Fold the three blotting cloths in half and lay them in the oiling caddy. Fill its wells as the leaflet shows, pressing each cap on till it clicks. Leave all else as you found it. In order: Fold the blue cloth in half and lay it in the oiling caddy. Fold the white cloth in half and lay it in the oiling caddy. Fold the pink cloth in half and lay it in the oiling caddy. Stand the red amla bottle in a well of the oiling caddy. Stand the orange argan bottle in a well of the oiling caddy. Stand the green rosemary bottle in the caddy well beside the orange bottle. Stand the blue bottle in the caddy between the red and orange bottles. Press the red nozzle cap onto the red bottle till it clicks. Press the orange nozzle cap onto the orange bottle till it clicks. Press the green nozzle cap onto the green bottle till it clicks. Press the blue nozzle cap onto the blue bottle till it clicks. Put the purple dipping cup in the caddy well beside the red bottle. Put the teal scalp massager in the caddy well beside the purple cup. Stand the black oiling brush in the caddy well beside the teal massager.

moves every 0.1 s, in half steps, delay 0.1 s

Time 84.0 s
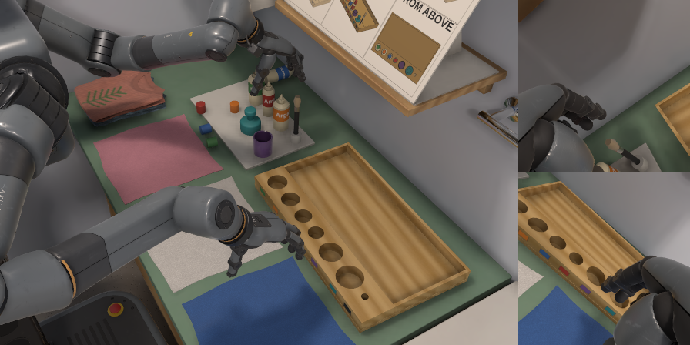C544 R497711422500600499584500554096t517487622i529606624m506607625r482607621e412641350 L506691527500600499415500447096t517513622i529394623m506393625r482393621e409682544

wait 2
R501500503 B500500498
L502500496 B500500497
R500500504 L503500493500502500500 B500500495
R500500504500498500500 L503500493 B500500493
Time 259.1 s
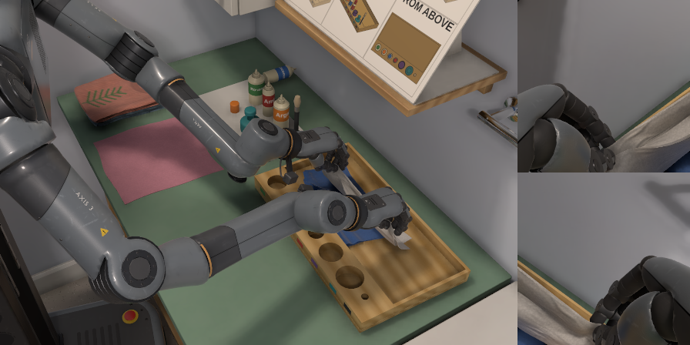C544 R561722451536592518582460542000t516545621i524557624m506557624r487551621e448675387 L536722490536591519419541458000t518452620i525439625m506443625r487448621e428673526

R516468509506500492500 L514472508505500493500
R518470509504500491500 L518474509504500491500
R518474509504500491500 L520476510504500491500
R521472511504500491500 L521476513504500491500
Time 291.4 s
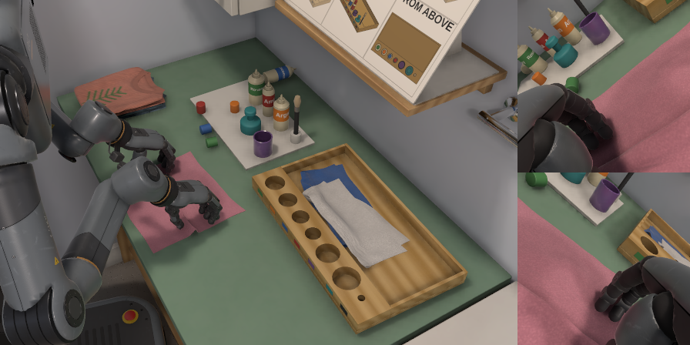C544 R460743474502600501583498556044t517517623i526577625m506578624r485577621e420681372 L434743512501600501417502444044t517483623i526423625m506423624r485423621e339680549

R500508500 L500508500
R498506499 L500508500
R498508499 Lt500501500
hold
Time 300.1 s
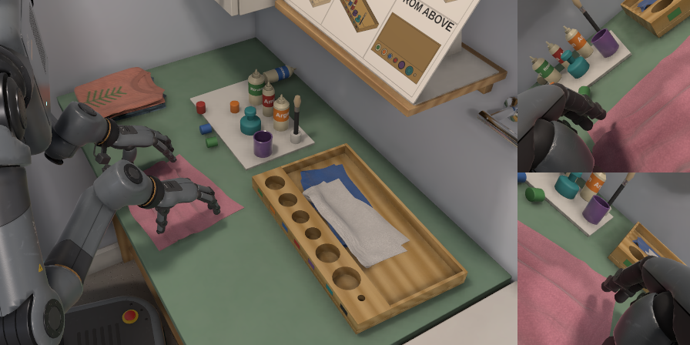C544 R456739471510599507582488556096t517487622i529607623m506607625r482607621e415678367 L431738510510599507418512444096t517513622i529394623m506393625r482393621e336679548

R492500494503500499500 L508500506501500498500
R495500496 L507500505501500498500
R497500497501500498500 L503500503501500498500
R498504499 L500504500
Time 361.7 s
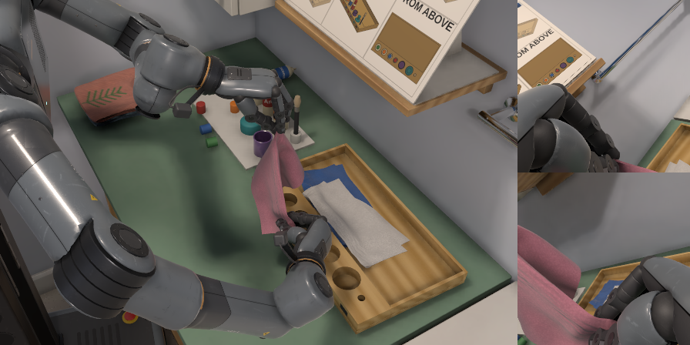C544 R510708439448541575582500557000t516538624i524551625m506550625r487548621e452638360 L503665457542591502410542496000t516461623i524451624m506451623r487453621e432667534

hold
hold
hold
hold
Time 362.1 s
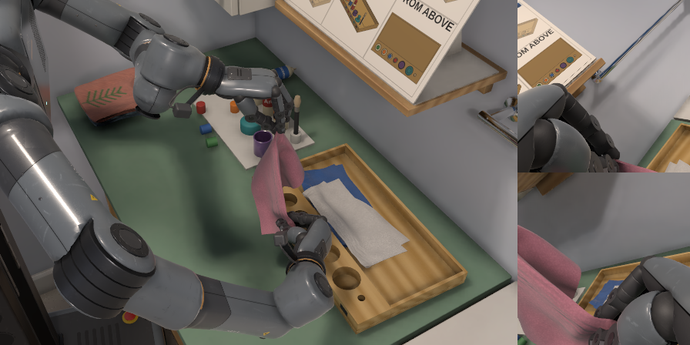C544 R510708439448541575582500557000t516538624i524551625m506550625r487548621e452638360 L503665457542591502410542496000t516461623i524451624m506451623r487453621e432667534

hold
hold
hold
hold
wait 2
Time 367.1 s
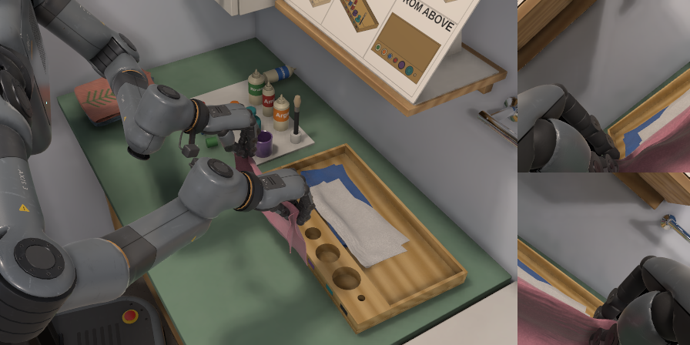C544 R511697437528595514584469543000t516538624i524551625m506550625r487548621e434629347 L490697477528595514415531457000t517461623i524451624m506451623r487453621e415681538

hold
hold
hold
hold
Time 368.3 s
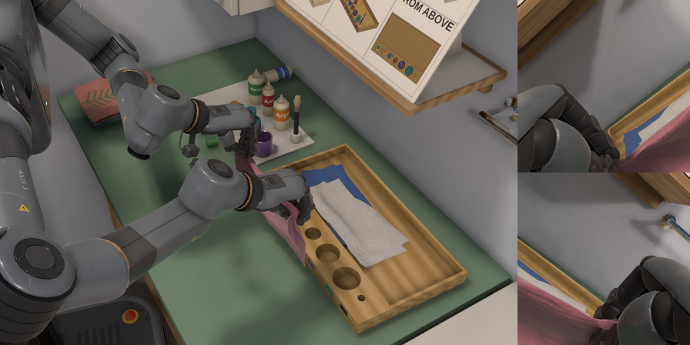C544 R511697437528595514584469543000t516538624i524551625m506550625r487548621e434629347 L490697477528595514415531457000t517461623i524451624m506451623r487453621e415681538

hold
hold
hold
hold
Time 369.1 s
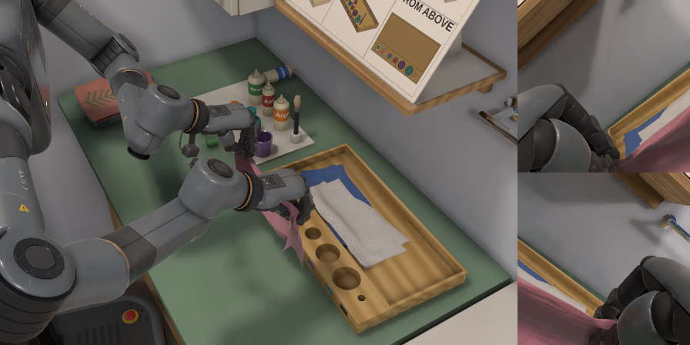C544 R511697437528595514584469543000t516538624i524551625m506550625r487548621e434629347 L490697477528595514415531457000t517461623i524451624m506451623r487453621e415681538

hold
hold
hold
hold
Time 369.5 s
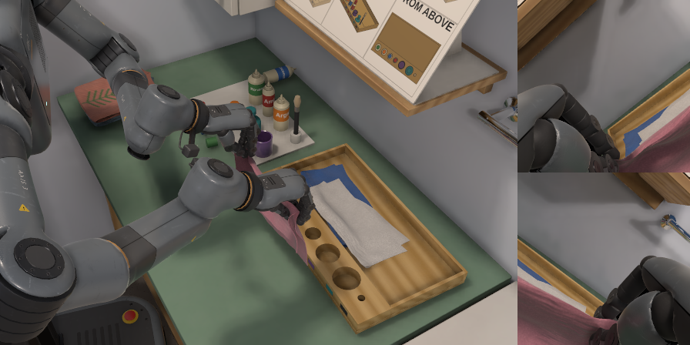C544 R511697437528595514584469543000t516538624i524551625m506550625r487548621e434629347 L490697477528595514415531457000t517461623i524451624m506451623r487453621e415681538

hold
hold
hold
hold
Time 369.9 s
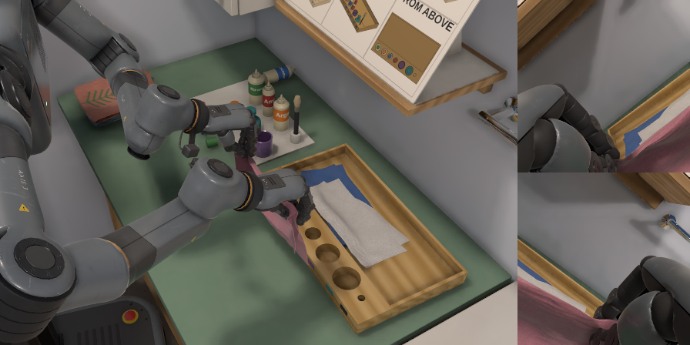C544 R511697437528595514584469543000t516538624i524551625m506550625r487548621e434629347 L490697477528595514415531457000t517461623i524451624m506451623r487453621e415681538

hold
hold
hold
hold
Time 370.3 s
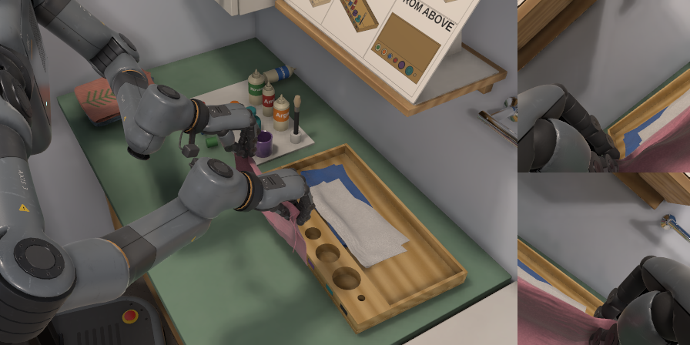C544 R511697437528595514584469543000t516538624i524551625m506550625r487548621e434629347 L490697477528595514415531457000t517461623i524451624m506451623r487453621e415681538

Re488522497
Re476546496
Re472554499
R500498500e470556500
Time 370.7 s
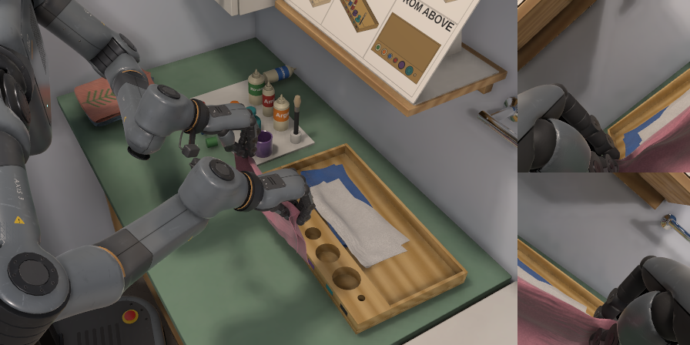C544 R511697437527595514585469544000t516538624i524551625m506550625r487548621e431633346 L490697477528595514415531457000t517461623i524451624m506451623r487453621e415681538

Re465566505
Re463572511 L499500502
R500498500e461572516
Re460574523
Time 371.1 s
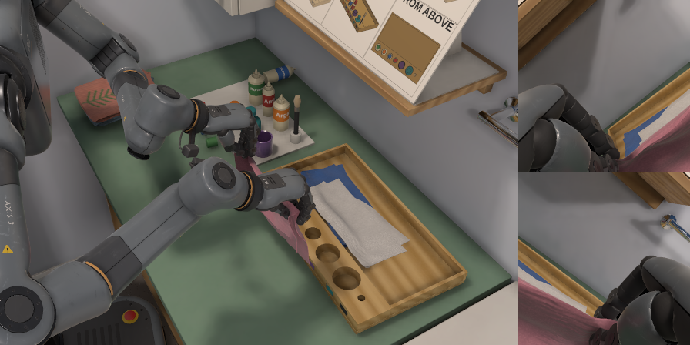C544 R511697437527595514585469544000t516538624i524551625m506550625r487548621e424647347 L489697477528595514415531457000t517461623i524451624m506451623r487453621e415681538

Re461576532
Re468562530
hold
hold
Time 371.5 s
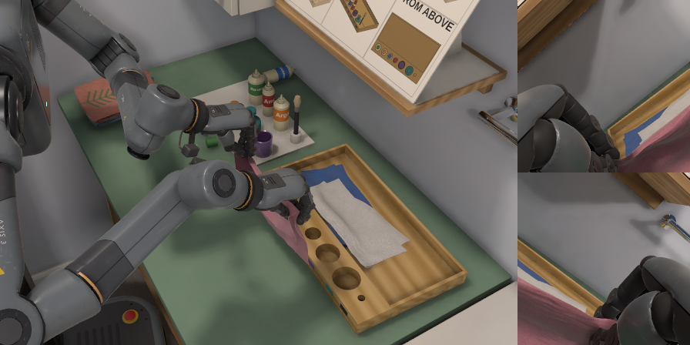C544 R511697437527595514585469544000t516538624i524551625m506550625r487548621e416663353 L489697477528595514415531457000t517461623i524451624m506451623r487453621e415681538

hold
hold
hold
hold
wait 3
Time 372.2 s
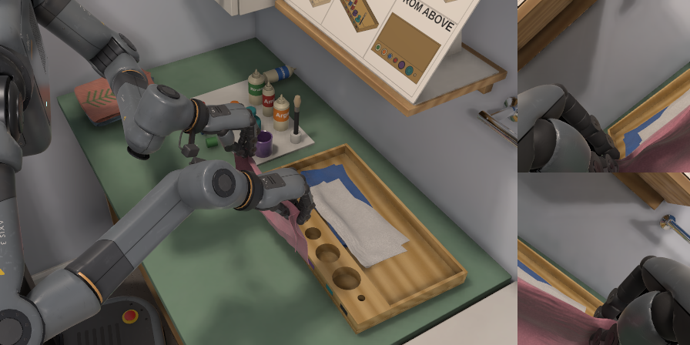C544 R511697437527595514585469544000t516538624i524551625m506550625r487548621e415663354 L489697477528595514415531457000t517461623i524451624m506451623r487453621e415681538

hold
hold
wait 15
R502500501
R506500502 L503500503
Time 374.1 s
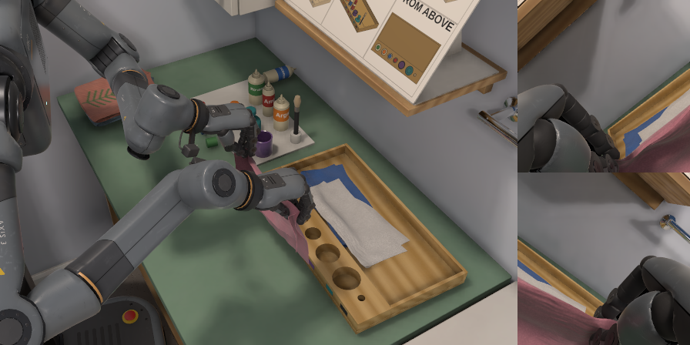C544 R511697437527595514585469544000t516538624i524551625m506550625r487548621e416663354 L489697477528595514415531457000t517461623i524451624m506451623r487453621e415681538

R509500504501500498500 L508500506
R513500505 L514500508
R518500509 L518500509
R523500512 L521500513501500498500
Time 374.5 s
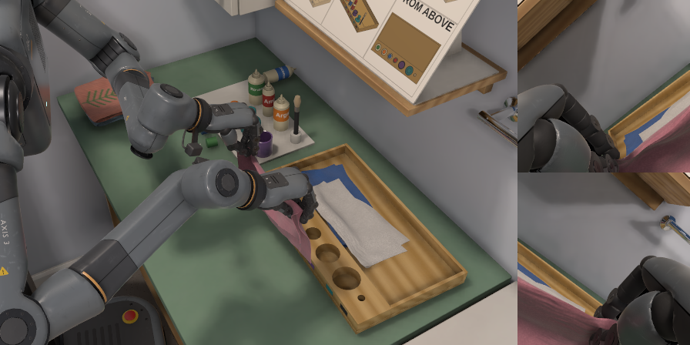C544 R512697437528595514584469543000t516538624i524551625m506550625r487548621e417664355 L491697478528595514415531457000t517461623i524451624m506451623r487453621e416680538

R527500513501500498500 L526500515e511490511
R526502515 L528500516501500498500
R529504514501500498500 L528500516
R527504513 L526502515501500498500
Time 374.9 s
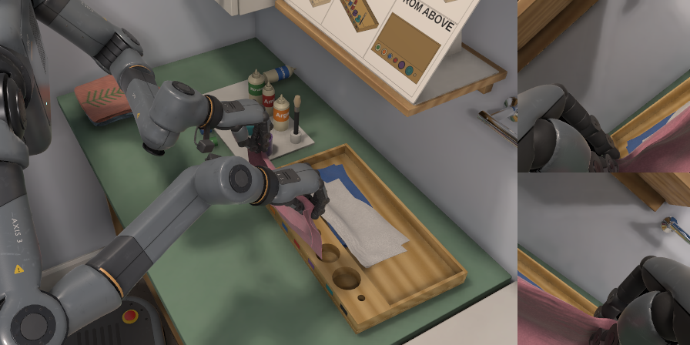C544 R518698441529595515584468543000t516538624i524551625m506550625r487548621e422667358 L497697481529595515416532457000t517461623i524451624m506451623r487453621e418679540

R527502513501500498500 L526502515
R527502513 L526500515
R526504515501500498500 L528500516501500498500
R526506515 L528502516
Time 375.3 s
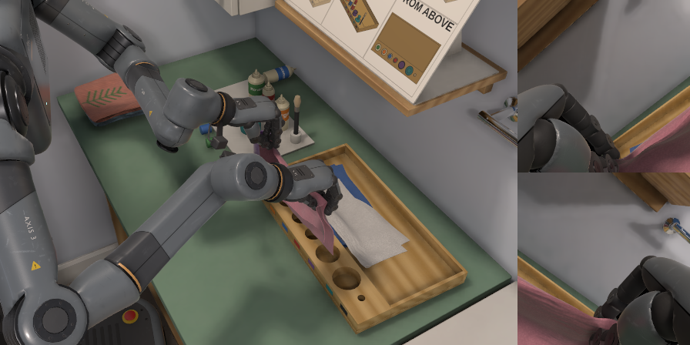C544 R524698443530594515584467543000t516538624i524551625m506550625r487548621e427669362 L502698483529594515416533457000t517461623i524451624m506451623r487453621e419677541

R527504513501500498500 L526502515501500498500
R525506513 L526502515
R525506513501500498500 L526502515501500498500e510488506
R525506513502500496500 L526504515502500496500
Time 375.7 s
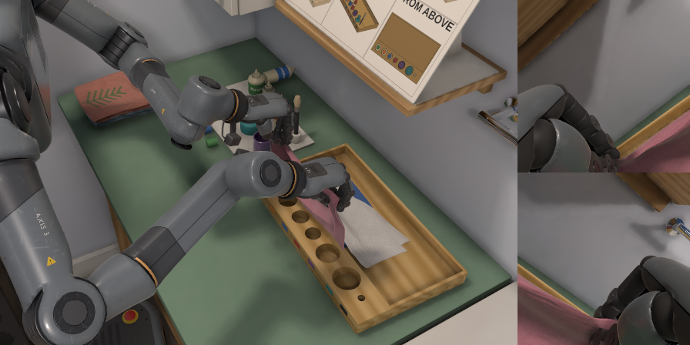C544 R530699446530594515584466543000t516538624i524551625m506550625r487548621e432671366 L508698487530594515416534457000t517461623i524451624m506451623r487453621e420676541

R525506513 L526504515502500496500
R524508514502500496500 L526506515
R525510513 L527508513501500498500
R521508511 L523508512
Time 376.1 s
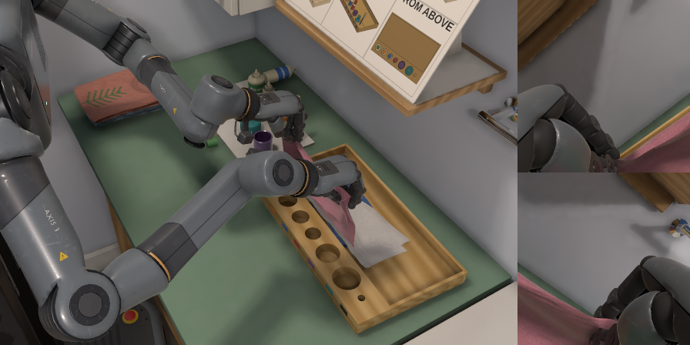C544 R536701449532593516583464542000t516538624i524551625m506550625r487548621e435673370 L514699490532593516417536457000t517461623i524451624m506451623r487453621e422674542

R518506509501500498500 L520506510501500498500
R513504505 L514504508
R507504503 L508502506501500498500
R504502502
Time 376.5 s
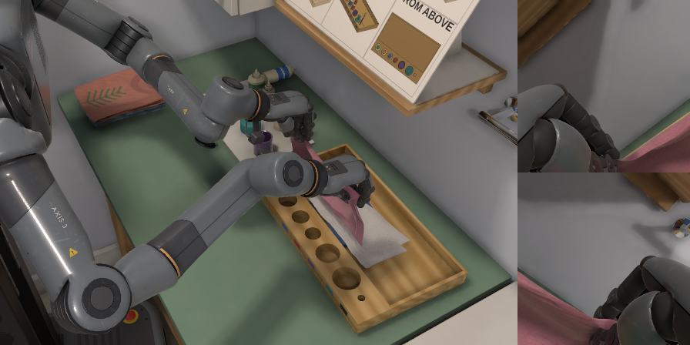C544 R540703452533593517583463542000t516538624i524551625m506550625r487548621e438674374 L519701492532593517417537458000t517461623i524451624m506451623r487453621e423673542

hold
hold
hold
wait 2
R500502500 L502502501
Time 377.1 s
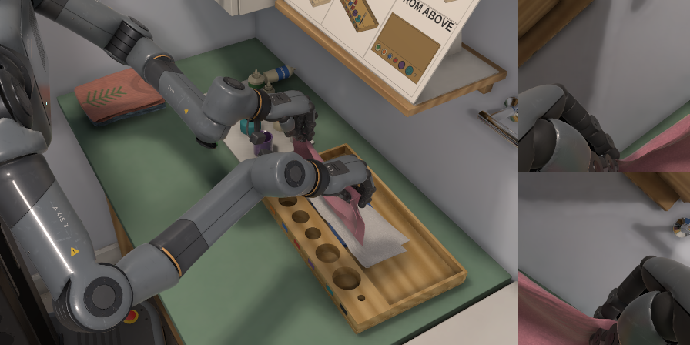C544 R541703452533593517583463542000t516538624i524551625m506550625r487548621e438674374 L520701492533593517417537458000t517461623i524451624m506451623r487453621e423673542

R502504501 L502504501
R502508501 L503506503
R502510501 L503510503
R504512502 L503512503
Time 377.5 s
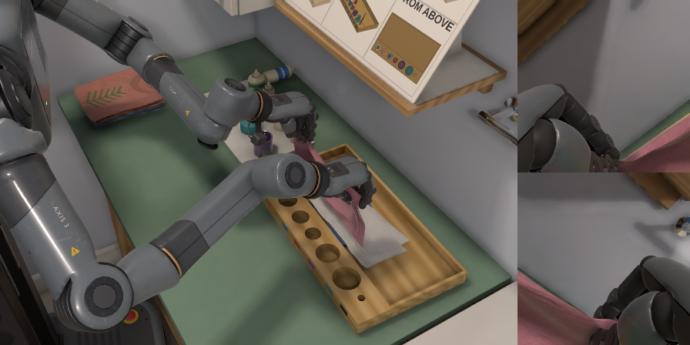C544 R541705452533593517583463542000t516538624i524551625m506550625r487548621e438674375 L520702493533593517417537458000t517461623i524451624m506451623r487453621e423673542

R506514502 L505512504
R506512502 L507512505
R506512502 L507512503
R507512503 L507510503
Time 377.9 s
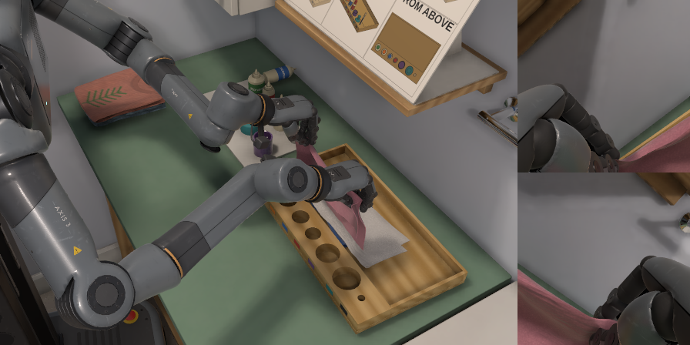C544 R543708453533593517583463542000t516538624i524551625m506550625r487548621e438675376 L522705494533593517417537458000t517461623i524451624m506451623r487453621e423673541

R507512503 L508508506
R509510504 L508508506
R512508507 L510508506
R514510508 L511508509e507492505
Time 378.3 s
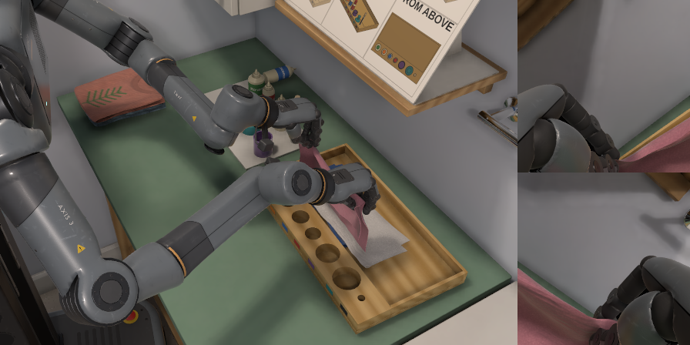C544 R545710454533593517583463542000t516538624i524551625m506550625r487548621e439676378 L524707494533593517417537458000t517461623i524451624m506451623r487453621e424673541

R514508508 L511506509
R515508506 L512506507
R513508505 L512506507
R511508505 L510506506
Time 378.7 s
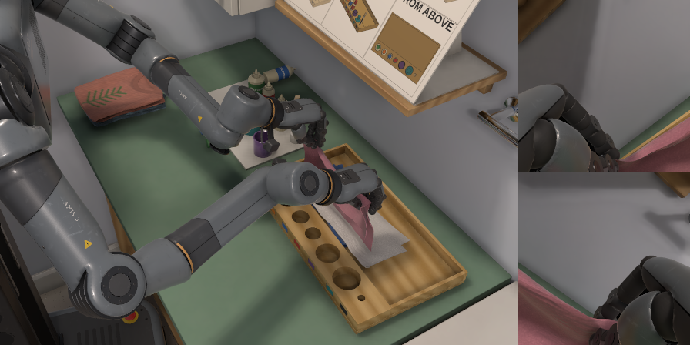C544 R548712456533593517583463542000t516538624i524551625m506550625r487548621e441677381 L527709496533593517417537458000t517461623i524451624m506451623r487453621e425672541

R511508505 L507506505
R507510503 L506506502
R504510502 L503506503
R502512501 L501506503
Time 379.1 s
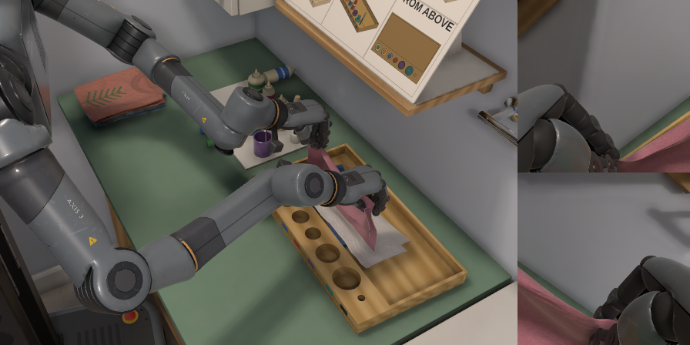C544 R550714457533593517583463542000t516538624i524551625m506550625r487548621e443677383 L528710497533593517417537458000t517461623i524451624m506451623r487453621e426672540

R500512500 L500508500
R498514499 L498508499
R498514499 L498506499
R496514498 L498506499
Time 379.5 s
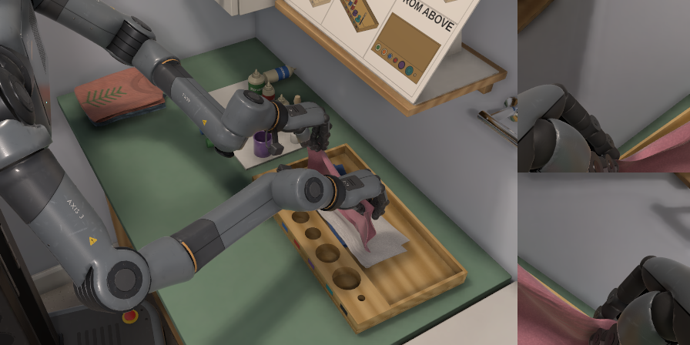C544 R550717457533593517583463542000t516538624i524551625m506550625r487548621e442678385 L528712497533593517417537458000t517461623i524451624m506451623r487453621e425672540

R496512498 L496504498
R496508498 L496504498
R498506499
hold
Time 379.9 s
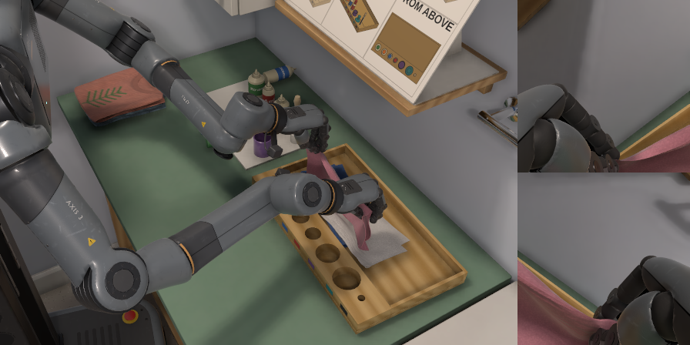C544 R549720457533593517583463542000t516538624i524551625m506550625r487548621e441679385 L528713496533593517417537458000t517461623i524451624m506451623r487453621e425672540

hold
hold
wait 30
R498496499 L500496500
R498492499 L498494499
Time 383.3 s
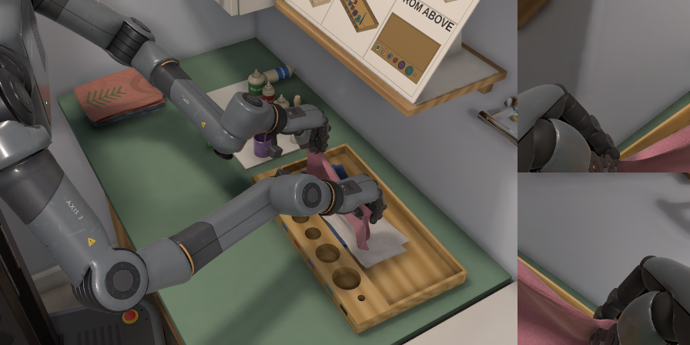C544 R549720457533593517583463542000t516538624i524551625m506550625r487548621e441679385 L528713496533593517417537458000t517461623i524451624m506451623r487453621e425673540

R499488497 L498490499
R499486497 L497486501
R498482499 L496482498
R496480498 L494482498
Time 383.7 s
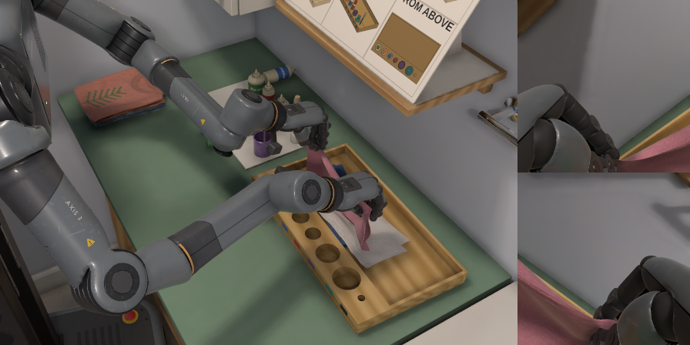C544 R549717456533593517583463542000t516538624i524551625m506550625r487548621e441678384 L528710496533593517417537458000t517461623i524451624m506451623r487453621e425672540

R494480498 L494482498
R495482496e502490484 L494484498
R493482495 L492486499
R493482497 L491486496
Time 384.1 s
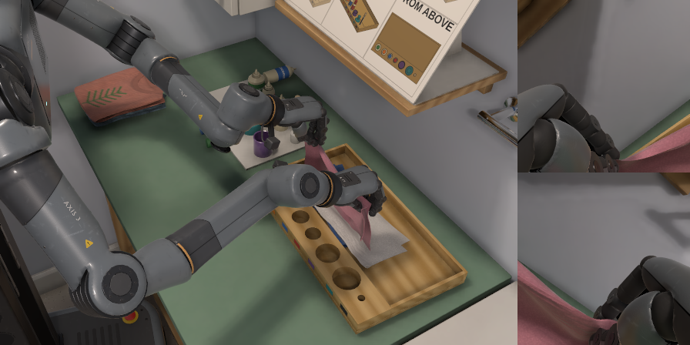C544 R548713456534593517583463542000t516538624i524551625m506550625r487548621e442677382 L526707496533593517417537458000t517461623i524451624m506451623r487453621e425672541

R490484494 L489486495
R486484492 L489486495
R484484491 L487488495
R484486491 L486488492e500498506
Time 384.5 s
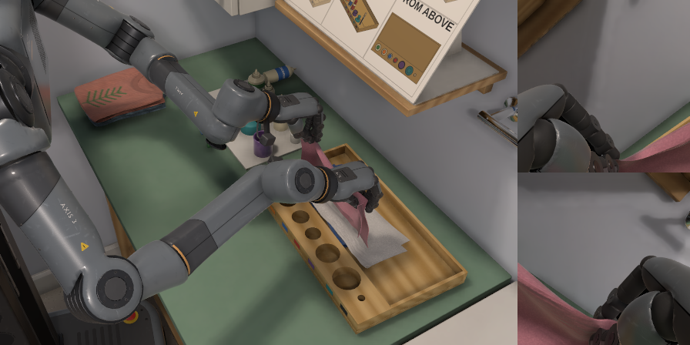C544 R546710455534593517583462542000t516538624i524551625m506550625r487548621e441676379 L524704495533593517417537458000t517461623i524451624m506451623r487453621e424673541

R482490491 L484490491
R482492491 L484492491
R483494489 L483496493
R483496489 L484498491
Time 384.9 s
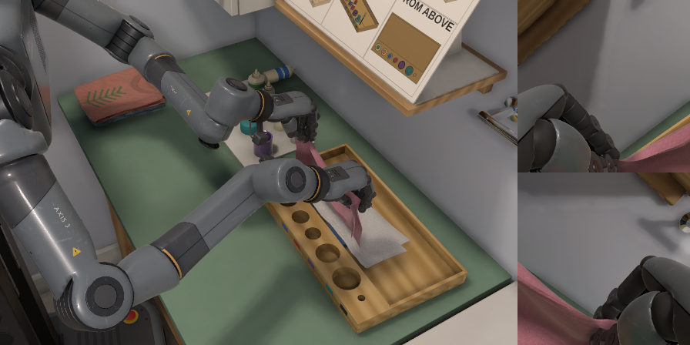C544 R541707452534593517583463542000t516538624i524551625m506550625r487548621e438675375 L521702493533593517417537458000t517461623i524451624m506451623r487453621e424673542

R480500490 L482500491
R479500489 L480500492
R477502488 L478500491
R477502488 L480500490
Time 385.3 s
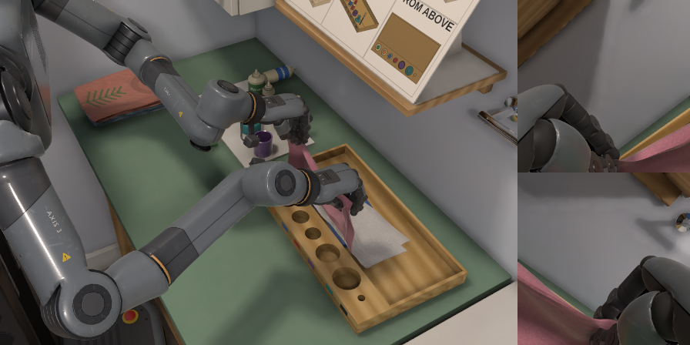C544 R537707450533593517583463542000t516538624i524551625m506550625r487548621e434675372 L516701491533593517417537458000t517461623i524451624m506451623r487453621e422674542

R482504491 L484500491
R488504493 L490502494
R496506498 L496504498
R504508502 L503508503
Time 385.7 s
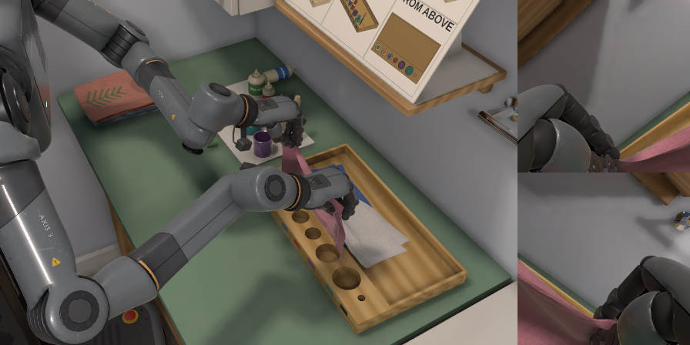C544 R533708448534593517583463542000t515538624i524551625m506550625r487548621e430676370 L513702489533593517417537458000t517461623i524451624m506451623r487453621e421675542

R510512506 L510512506
R516514509 L514514508
R518516508 L516514509
R516514509 L515514511
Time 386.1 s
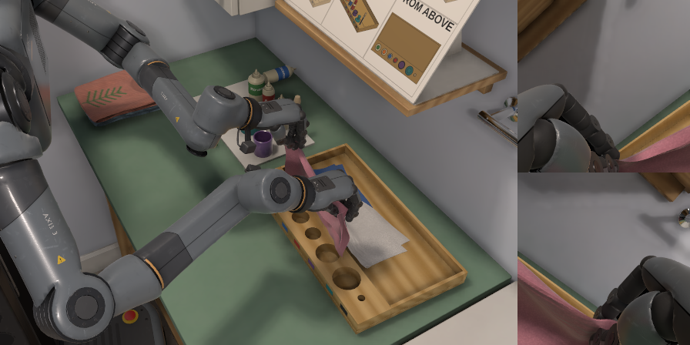C544 R535710449533593517583463542000t515538624i524551625m506550625r487548621e432676372 L515704490533593517417537458000t517461623i524451624m506451623r487453621e421675541

R516510509 L515510511e505492504
R516510509 L513508510
R516508509 L514506508
R516508509 L516506509
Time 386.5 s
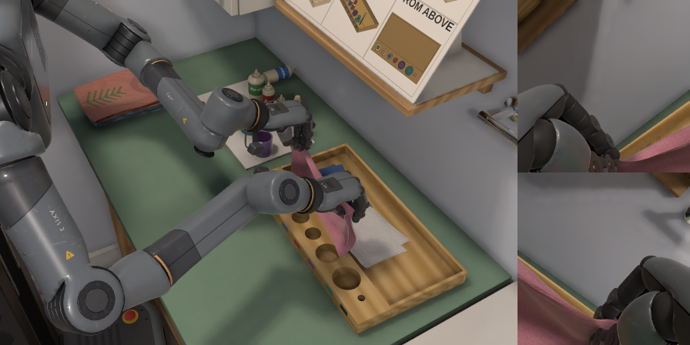C544 R540713452533593517583463542000t515538624i524551625m506550625r487548621e434677376 L519707492533593517417537458000t517461623i524451624m506451623r487453621e422674542

R517508507 L518504509
R518506509 L516506509
R518504509 L516504509
R518504509 L517504511
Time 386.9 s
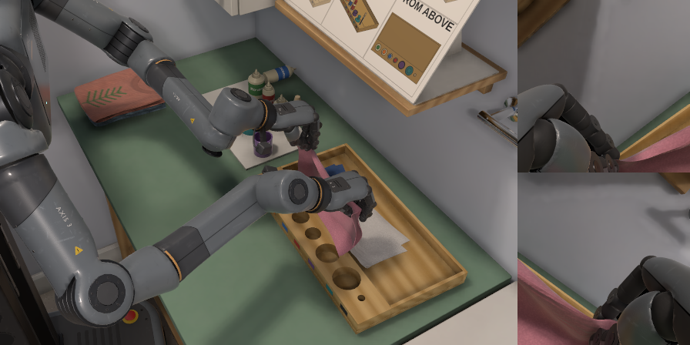C544 R544715454533593517583463542000t515538624i524551625m506550625r487548621e437678379 L523708494533593517417537458000t517461623i524451624m506451623r487453621e423673541

R521504511 L518502509
R521504511 L520504510
R521502511 L519502512
R520504510 L517502511
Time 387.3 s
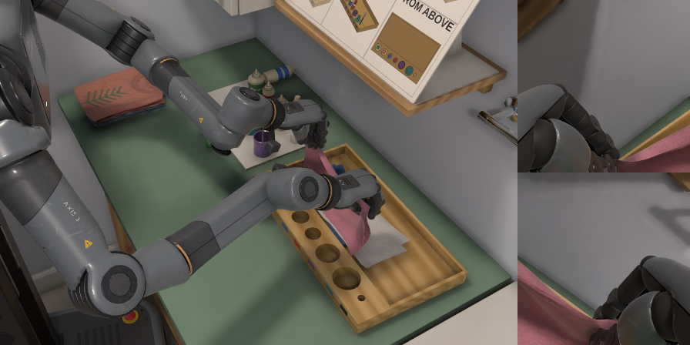C544 R548716456533593517583463542000t515538624i524551625m506550625r487548621e441678383 L527709496533593517417537458000t516461623i524451624m506451623r487453621e425672540

R517504507 L512504507
R509506504 L507506505
R502508501 L502508501
R496512498 L498510499
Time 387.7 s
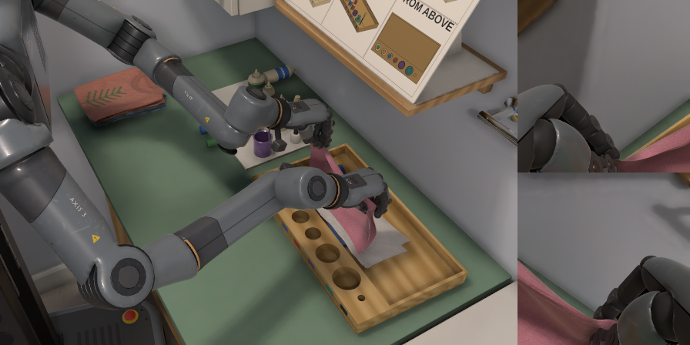C544 R551717458533593517583463542000t515538624i524551625m506550625r487548621e443678386 L530710497533593517417537458000t516461623i524451624m506451623r487453621e426672540

R494514498 L494512498
R494514498 L494512498
R495512496 L494508498
R495508496 L494506498
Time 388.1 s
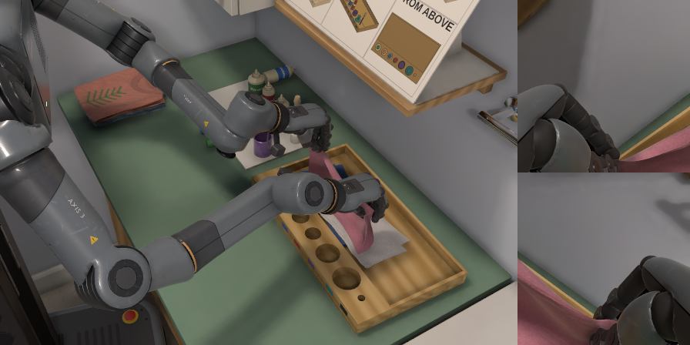C544 R550720457533593517583463542000t515538624i524551625m506550625r487548621e442679386 L529713497533593517417537458000t516461623i524451624m506451623r487453621e425672539

R496504498
hold
hold
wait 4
R498502499 L498502499e502496505
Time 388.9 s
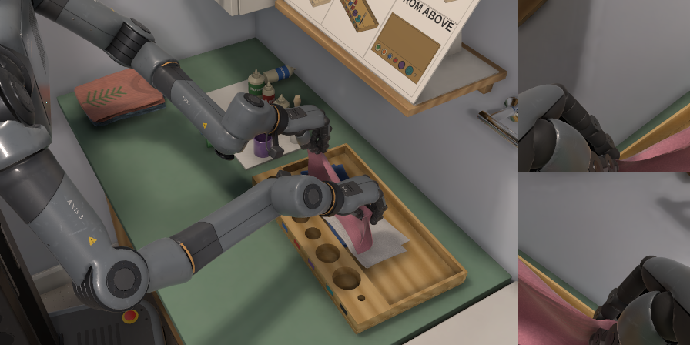C544 R550721457533593517583463542000t515538624i524551625m506550625r487548621e441679386 L529713497533593517417537458000t516461623i524451624m506451623r487453621e425673539

R496506498 L496504498
R494510498 L494506498
R495512496 L493510497
R495514496 L493512497
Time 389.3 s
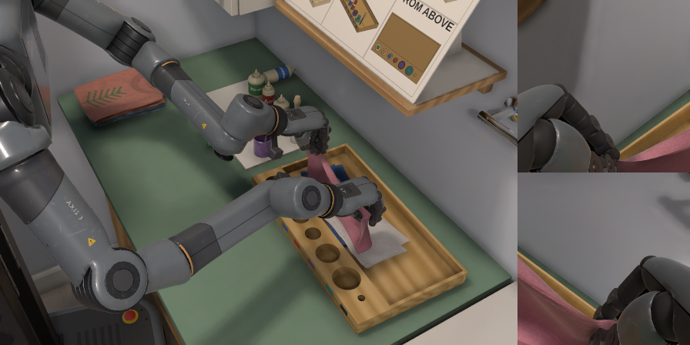C544 R549722457533593517583463542000t515538624i524551625m506550625r487548621e441680386 L528714496533593517417537458000t516461623i524451624m506451623r487453621e425673540

R496514498 L494514498
R500512500501500498500 L498516499501500498500
R502512501 L503514503
R504510502 L507514505
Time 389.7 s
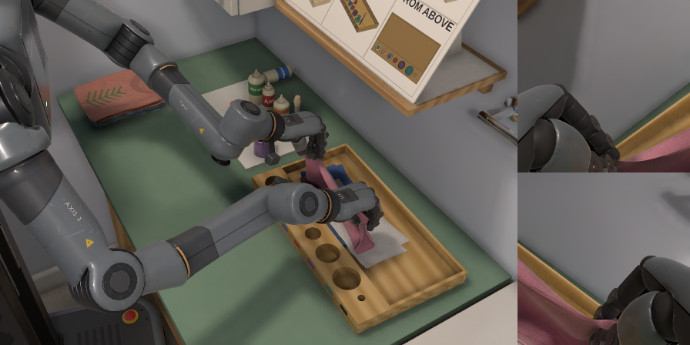C544 R548725456534593517583462542000t515538624i524551625m506550625r487548621e439681387 L527717496534593517418538458000t516461623i524451624m506451623r487453621e424674539

R507510503 L510514506
R509508504501498498500 L511514509501500498500
R509508504 L511512509
R509506504501500498500 L512512507
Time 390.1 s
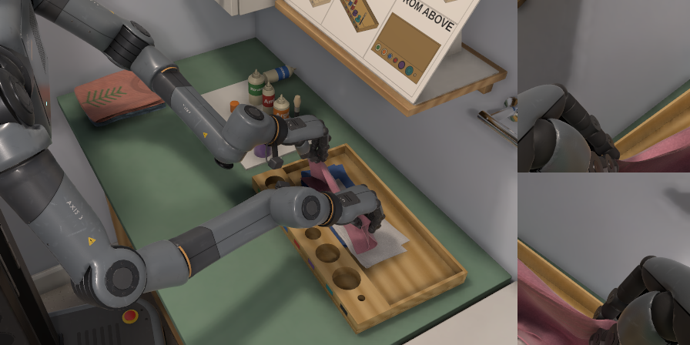C544 R550728457534592518582461542000t515538624i524551625m506550625r487548621e440682389 L529721497534592517418538458000t516461623i524451624m506451623r487453621e425674538

R509508504 L512514507501500498500
R509508504 L510514506
R507508503501500498500 L510512508
R507508503 L510512508
